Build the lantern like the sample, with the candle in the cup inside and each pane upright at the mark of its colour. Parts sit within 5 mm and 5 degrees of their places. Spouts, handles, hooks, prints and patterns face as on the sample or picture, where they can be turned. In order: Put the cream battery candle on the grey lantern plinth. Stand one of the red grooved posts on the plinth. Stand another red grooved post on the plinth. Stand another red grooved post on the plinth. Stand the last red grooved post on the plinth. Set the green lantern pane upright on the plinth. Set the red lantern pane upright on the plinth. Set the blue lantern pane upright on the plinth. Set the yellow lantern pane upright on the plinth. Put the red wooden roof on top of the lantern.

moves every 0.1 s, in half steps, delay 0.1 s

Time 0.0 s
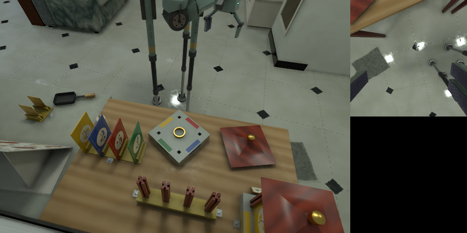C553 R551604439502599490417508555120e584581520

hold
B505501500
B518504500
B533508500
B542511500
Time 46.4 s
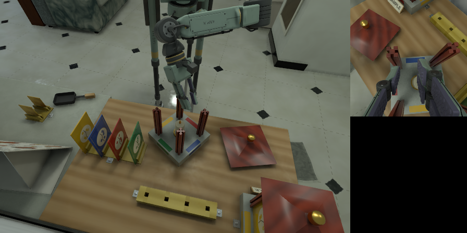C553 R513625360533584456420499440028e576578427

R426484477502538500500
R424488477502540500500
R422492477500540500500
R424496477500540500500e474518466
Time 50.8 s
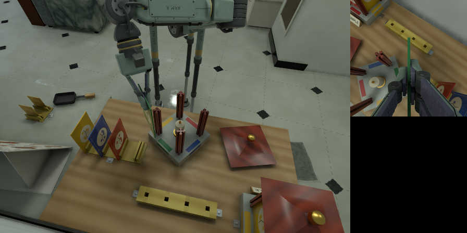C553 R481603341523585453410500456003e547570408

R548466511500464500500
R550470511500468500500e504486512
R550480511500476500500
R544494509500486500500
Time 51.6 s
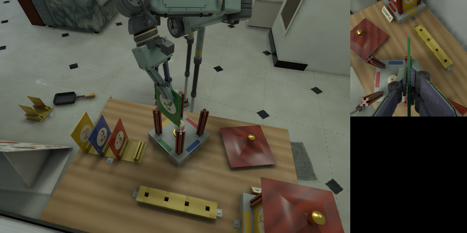C553 R497599345536585462428500431003e551566414

hold
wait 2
R498504500498502500500
R498508500
R500510500
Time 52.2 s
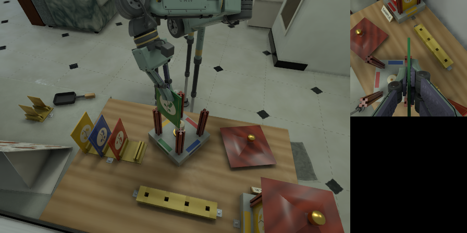C553 R497600345535585462427499432003e552567413

R500510500
R500510502
R500508502
hold
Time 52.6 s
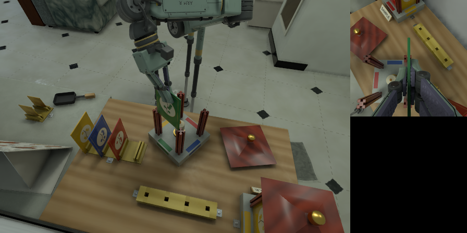C553 R497602345535585461427499432003e552567413

hold
hold
R500516500
R500534500
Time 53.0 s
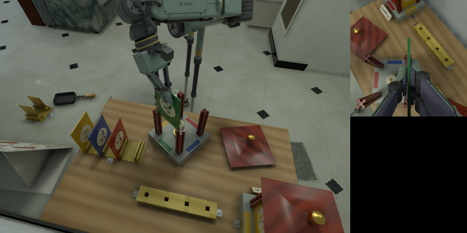C553 R497603346535585461427499432003e553568413

R500558500
R500578500
R500590500
R500592500
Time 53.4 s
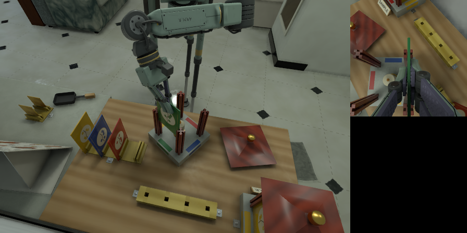C553 R497617345535585461427499432003e555572412

R500586500e510542484
R500576502e506540484
R498556502
R500538500
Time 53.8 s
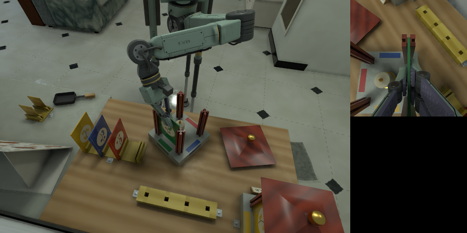C553 R497635345535585461427499432003e557580408

R500526500
R500522500500500500516
hold
R500502500
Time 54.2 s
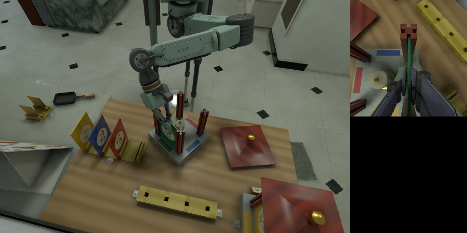C553 R497640345535585461427499432008e557584407

hold
hold
hold
hold
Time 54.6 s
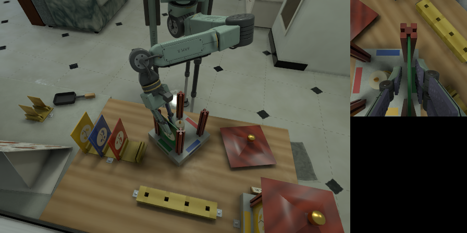C553 R497640345535585461427499432022e557584407

hold
R500480500
R500458500
R498432500
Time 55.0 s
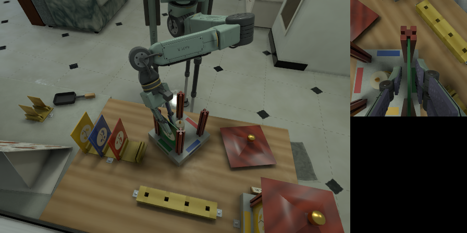C553 R497638345535585461427499432022e557583408

R496420500500500500506
R486434502
R474462502500504500500
R460488503502514500500
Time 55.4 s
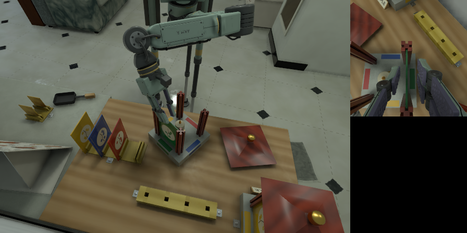C553 R495624346535585461427499432028e555576409

R448500505502526500500
R444508507500534498500
R442512507500538498500
R442512505500538500500
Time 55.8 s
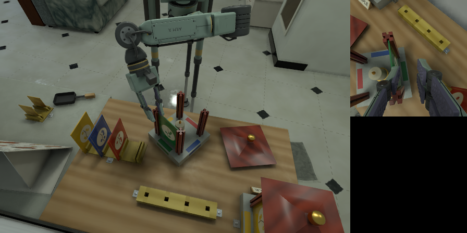C553 R484624347527585455415500448028e552576407

R442512505502538500500
R442512507502538500500
R442512507500538500500
R442514505500538500500
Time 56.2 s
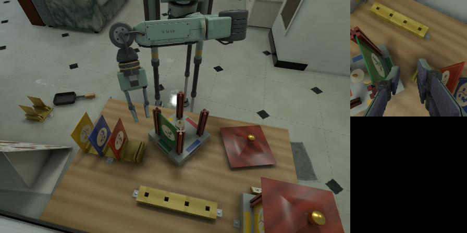C553 R471626348515586450404501473028e549578405

R442514505502538500500
R444516507502538500500
R444518507500538500500
R442522507500538500500
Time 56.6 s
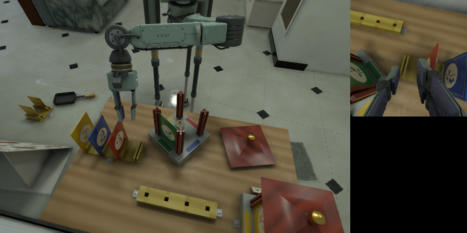C553 R459630349501586449400502501028e547582402

R444526505500532500500
R456534497500520500500
R474536490500508500500
R490522492
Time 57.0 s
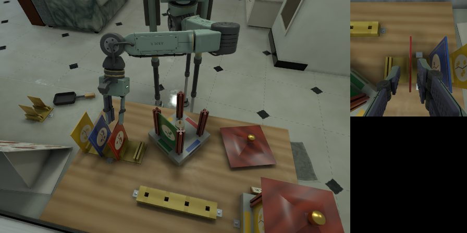C553 R449636348492586450402503520028e543586399

hold
R500500500500500502500
hold
R500502498
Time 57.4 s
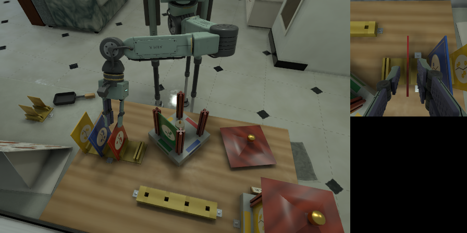C553 R448638348491586450402502521028e542588398

R500512490
R500526482
R498538476
R496544476500500500472
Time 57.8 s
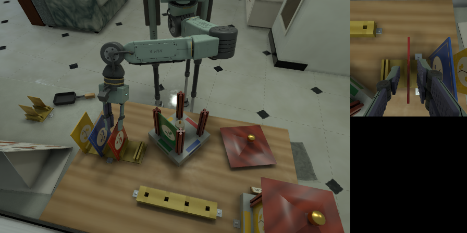C553 R448641345491586450402502521028e542589397

R496538480
R498528484
R498514492
hold
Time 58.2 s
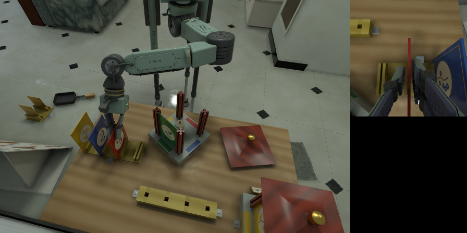C553 R447649341491586450402502521009e540594396

R500500500
hold
R500496500
R500482500
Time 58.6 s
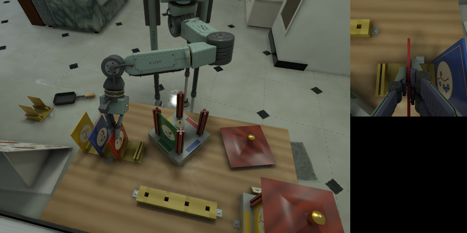C553 R447649341491586450402502521003e540594395

R500460500
R504434502
R512414504
R530406510500490500500
